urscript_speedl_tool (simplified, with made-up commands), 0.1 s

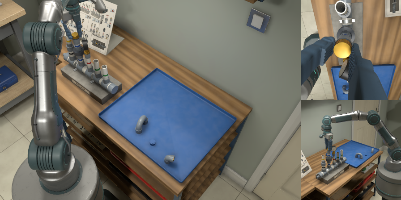R -340 910 1149, -1 100 1, 88 0 48, 31. Base. Camera 1209, 1 78 63, 100 -1 0

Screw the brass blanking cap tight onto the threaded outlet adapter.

speedl(in_tool([-0.013, -0.003, 0.001, 0.00, 0.00, 0.76]), a=5)
rq_move(192)
set_base([0.000, 0.000, 0.00])
